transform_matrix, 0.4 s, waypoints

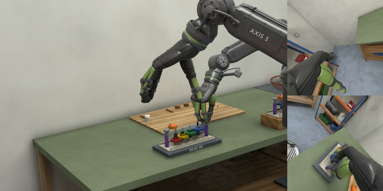R 397 -215 940, 0 0 -100, 43 90 0, 12, tips 13 32 124, 24 57 125, 6 60 125, -10 43 56, -22 42 51. L 312 474 1224, 0 0 -100, -100 0 0, 96, tips 15 12 123, 21 -106 124, 4 -106 125, -13 -107 122, -28 -104 102. Base. Camera 6 1472 1517, 34 -90 -26, -94 -34 -6
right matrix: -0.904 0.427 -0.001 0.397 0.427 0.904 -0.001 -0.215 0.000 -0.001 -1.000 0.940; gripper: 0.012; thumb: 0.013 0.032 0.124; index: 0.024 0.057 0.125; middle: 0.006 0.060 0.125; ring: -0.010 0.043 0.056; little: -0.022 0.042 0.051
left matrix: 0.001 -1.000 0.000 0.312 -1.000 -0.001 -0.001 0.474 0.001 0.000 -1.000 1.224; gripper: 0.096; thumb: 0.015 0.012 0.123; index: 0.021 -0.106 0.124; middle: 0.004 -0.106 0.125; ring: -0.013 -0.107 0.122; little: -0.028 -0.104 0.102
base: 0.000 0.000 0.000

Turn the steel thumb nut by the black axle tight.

right matrix: -0.780 0.626 0.002 0.398 0.626 0.780 -0.008 -0.214 -0.006 -0.005 -1.000 0.940; gripper: 0.000; thumb: 0.026 0.060 0.112; index: 0.020 0.042 0.120; middle: 0.005 0.044 0.117; little: -0.021 0.042 0.051
left matrix: 0.001 -1.000 0.000 0.311 -1.000 -0.001 -0.001 0.476 0.001 0.000 -1.000 1.224
